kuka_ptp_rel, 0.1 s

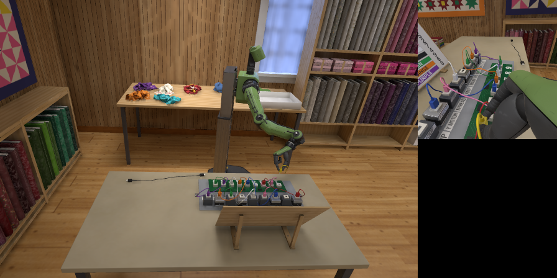R joints 30 62 48 -99 139, 306 -797 975, 9 -57 -82, -99 -17 2, 3, tips 15 33 124, 16 57 125, 7 45 63, -10 43 56. Torso joints 698. Base. Camera 68 -2080 1801, -13 87 -47, 98 18 6

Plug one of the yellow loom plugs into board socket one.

PTP_REL {A1 -0.18, A2 -0.57, A3 -1.11, A4 1.14, A5 0.88}
GRIP(0.0)
